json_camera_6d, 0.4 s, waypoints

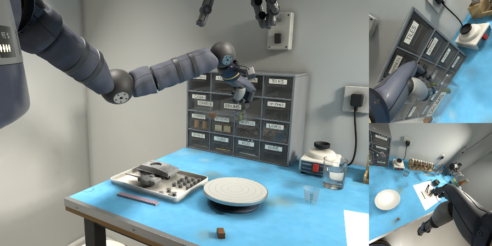R 88 -182 603, -1 98 21, 98 -3 19, 96, tips 15 -12 123, 21 106 124, 4 106 125, -13 107 122, -28 104 102. L 182 -36 1101, -10 89 44, -81 19 -56, 2, tips 15 -34 124, 16 -58 125, 7 -45 63, -10 -43 56, -22 -42 50. Camera 376, 1 -98 -21
{"right": {"position": [0.088, -0.182, 0.603], "rotation": [-0.196, -0.211, 0.958, 0.981, -0.034, 0.193], "gripper": 0.096, "thumb": [0.015, -0.012, 0.123], "index": [0.021, 0.106, 0.124], "middle": [0.004, 0.106, 0.125], "ring": [-0.013, 0.107, 0.122], "little": [-0.028, 0.104, 0.102]}, "left": {"position": [0.182, -0.036, 1.101], "rotation": [0.584, 0.412, -0.699, -0.806, 0.189, -0.562], "gripper": 0.002, "thumb": [0.015, -0.034, 0.124], "index": [0.016, -0.058, 0.125], "middle": [0.007, -0.045, 0.063], "ring": [-0.010, -0.043, 0.056], "little": [-0.022, -0.042, 0.050]}}

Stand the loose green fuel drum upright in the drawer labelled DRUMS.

{"right": {"position": [0.088, -0.182, 0.603], "rotation": [-0.196, -0.212, 0.958, 0.981, -0.034, 0.193], "gripper": 0.096, "thumb": [0.015, -0.012, 0.123], "index": [0.021, 0.106, 0.124], "middle": [0.004, 0.106, 0.125], "ring": [-0.013, 0.107, 0.122], "little": [-0.028, 0.104, 0.102]}, "left": {"position": [0.182, -0.035, 1.102], "rotation": [0.575, 0.410, -0.708, -0.813, 0.183, -0.554], "gripper": 0.006, "thumb": [0.015, -0.032, 0.124], "index": [0.015, -0.060, 0.125], "middle": [0.007, -0.045, 0.064], "ring": [-0.010, -0.043, 0.056], "little": [-0.021, -0.041, 0.051]}}
